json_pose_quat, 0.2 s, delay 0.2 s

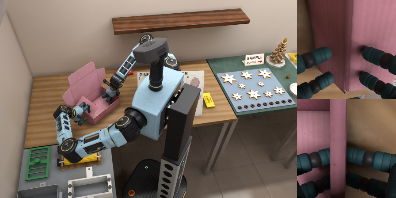R 464 -173 11, 35 -6 -94, -18 -98 0, 3, tips 19 -14 107, 19 5 106, -19 4 106, -19 -16 107. L 477 59 73, -13 -71 -69, -13 -68 72, 33, tips 19 25 109, 19 -24 109, -19 -24 109, -19 25 109. Base. Camera -310 832 1351, 29 -61 -73, -89 -46 3
{"right": {"position": [0.464, -0.173, 0.011], "rotation": [0.017, 0.980, -0.088, 0.179], "gripper": 0.003, "thumb": [0.019, -0.014, 0.107], "index": [0.019, 0.005, 0.106], "middle": [-0.019, 0.004, 0.106], "ring": [-0.019, -0.016, 0.107]}, "left": {"position": [0.477, 0.059, 0.073], "rotation": [0.389, 0.917, -0.085, -0.036], "gripper": 0.033, "thumb": [0.019, 0.025, 0.109], "index": [0.019, -0.024, 0.109], "middle": [-0.019, -0.024, 0.109], "ring": [-0.019, 0.025, 0.109]}, "base": [0.000, 0.000, 0.000]}

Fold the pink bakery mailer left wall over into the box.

{"right": {"position": [0.464, -0.173, 0.008], "rotation": [0.019, 0.979, -0.089, 0.181], "gripper": 0.000, "thumb": [0.019, -0.005, 0.099], "index": [0.019, -0.006, 0.096], "middle": [-0.019, -0.006, 0.098], "ring": [-0.019, -0.009, 0.105]}, "left": {"position": [0.477, 0.054, 0.063], "rotation": [0.365, 0.926, -0.092, -0.038], "gripper": 0.035, "thumb": [0.019, 0.026, 0.110], "ring": [-0.019, 0.027, 0.110]}}
